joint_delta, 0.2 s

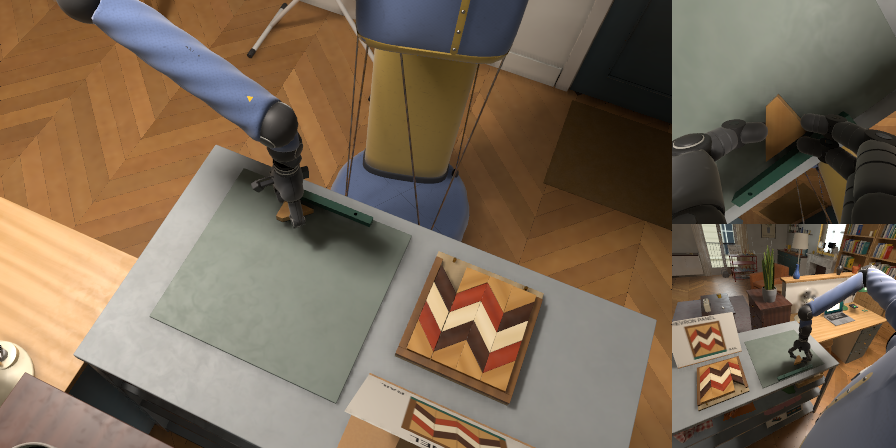R joints 96 52 -122 129 -66 -15 -47, 535 -283 50, 1 1 -100, -87 -49 -1, 36, tips 0 -31 158, 15 29 160, -15 27 160. Torso joints 813. Camera 1303 -52 1411, -48 -7 -88, -18 98 2

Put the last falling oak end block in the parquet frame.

R510468510506487511589485t500503499i500497499m500497499
